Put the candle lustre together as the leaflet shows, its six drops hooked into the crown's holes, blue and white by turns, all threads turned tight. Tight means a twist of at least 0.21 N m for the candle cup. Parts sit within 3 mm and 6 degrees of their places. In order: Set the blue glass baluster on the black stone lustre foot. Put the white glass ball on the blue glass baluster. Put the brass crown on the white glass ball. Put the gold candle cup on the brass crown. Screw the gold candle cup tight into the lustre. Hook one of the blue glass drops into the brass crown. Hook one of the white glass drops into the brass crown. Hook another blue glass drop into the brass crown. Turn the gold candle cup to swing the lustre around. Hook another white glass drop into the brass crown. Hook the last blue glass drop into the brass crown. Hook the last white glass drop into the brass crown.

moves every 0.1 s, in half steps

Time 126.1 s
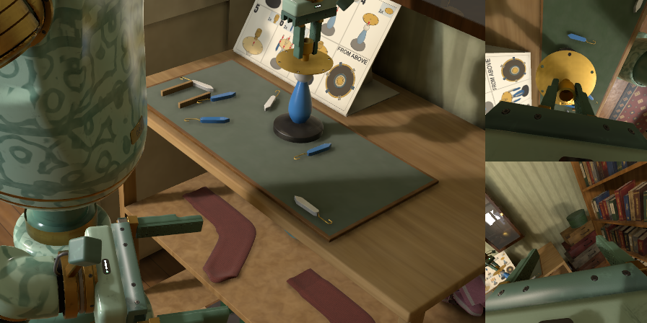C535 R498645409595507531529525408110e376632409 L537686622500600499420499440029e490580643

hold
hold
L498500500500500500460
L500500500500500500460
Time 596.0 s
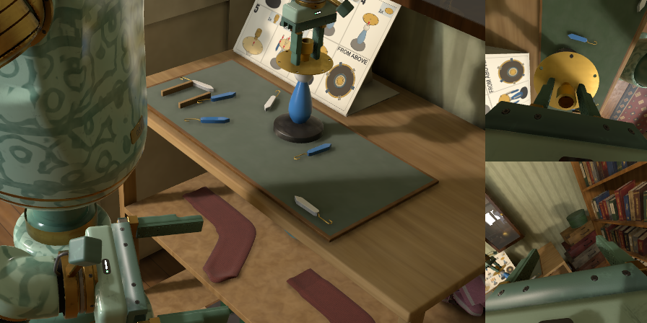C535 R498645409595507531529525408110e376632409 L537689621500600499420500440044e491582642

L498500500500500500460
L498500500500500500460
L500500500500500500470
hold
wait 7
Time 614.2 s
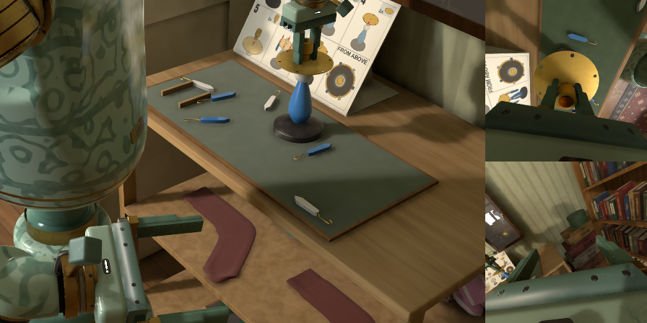C535 R498645409595507531529525408110e376632409 L537689621500600499420499440029e491582643

L498500500500500500471
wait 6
L500502500
hold
hold
hold
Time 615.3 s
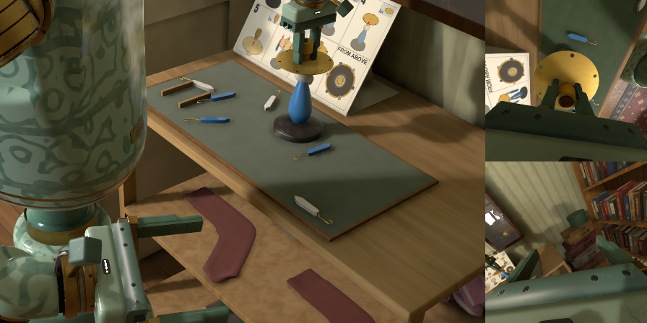C535 R498645409595507531529525408110e376632409 L537689621500600499420499440029e491582643

L498502500500500500515
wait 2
L500500502
L500500502500500500460
L500500500500500500460
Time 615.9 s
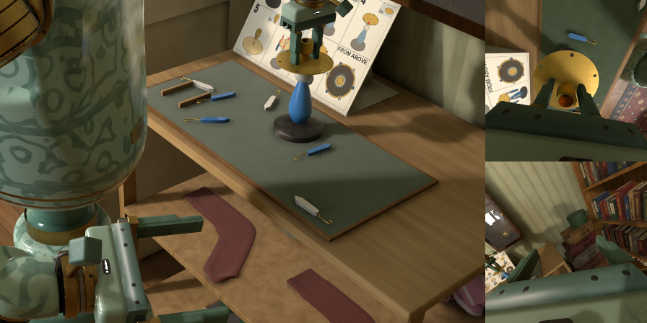C535 R498645409595507531529525408110e376632409 L537689622500600499420500440044e491582643

L500500500500500500460
hold
hold
hold
L500500500500500500471
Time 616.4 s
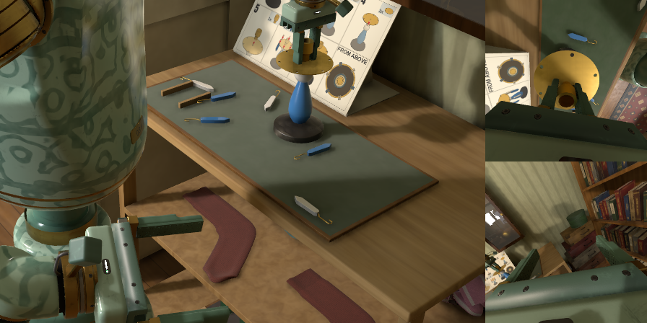C535 R498645409595507531529525408110e376632409 L537689622500600499420500440029e491582643

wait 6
L500502500
hold
hold
L500502500500500500515
hold
L500500500
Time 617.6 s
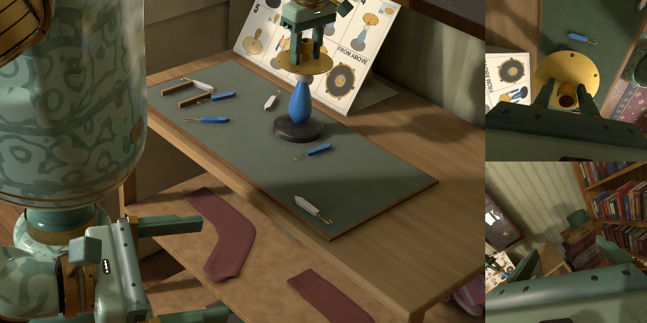C535 R498645409595507531529525408110e376632409 L537689622500600499420500440044e491582642

hold
hold
L500500500500500500460
L500500500500500500460
L500500500500500500468
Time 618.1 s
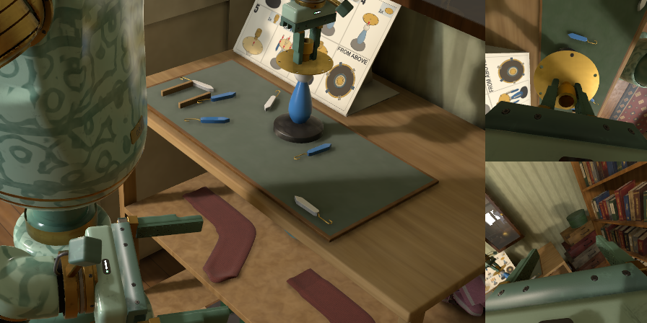C535 R498645409595507531529525408110e376632409 L537689622500600499420500440029e491582642

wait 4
L500502500
hold
hold
L500502500498500500515
hold
L500500500
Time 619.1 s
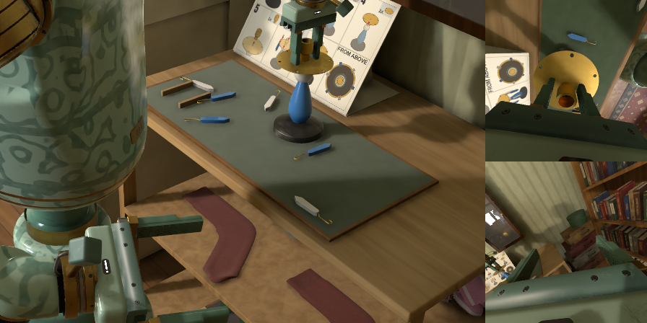C535 R498645409595507531529525408110e376632409 L537689622500600499420499440044e491582643

hold
L500500500500500500460
L500500500500500498460
L498500500500500500461
hold
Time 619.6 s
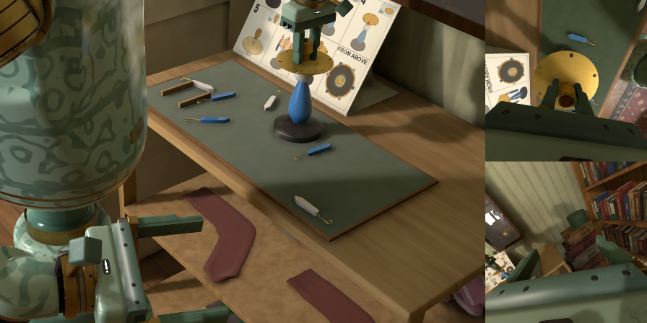C535 R498645409595507531529525408110e376632409 L537689621500600499420499440029e491582643

hold
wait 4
L500502500
L500502500500500500500
hold
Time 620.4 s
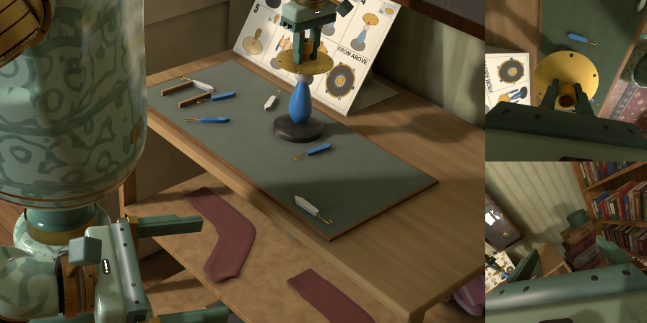C535 R498645409595507531529525408110e376632409 L537689622500600499420499440029e491582643

hold
L498502500500500500515
hold
hold
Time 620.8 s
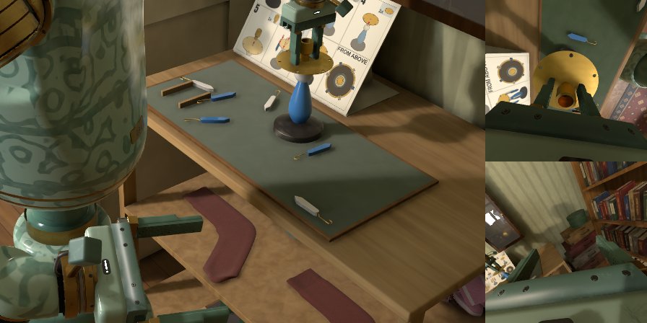C535 R498645409595507531529525408110e376632409 L537689621500600499420500440044e491582643

L500500500
L500500502500500500460
L500500502500500500460
L500500500500500500471
hold
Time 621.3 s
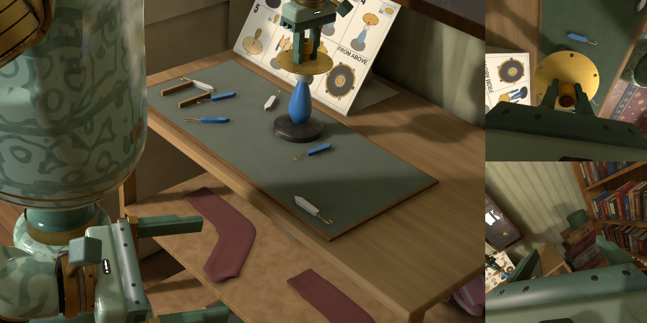C535 R498645409595507531529525408110e376632409 L537689622500600499420500440029e491582643

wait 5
L500502500
hold
hold
L500502500500500500515
hold
L500500500
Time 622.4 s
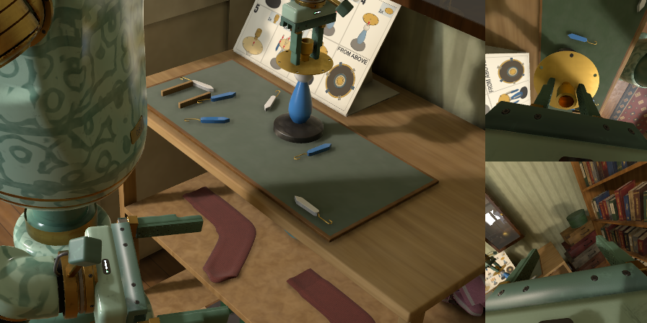C535 R498645409595507531529525408110e376632409 L537689622500600499420500440044e491582642

hold
L498500500500500500460
L498500500500500500460
L500500500500500500464
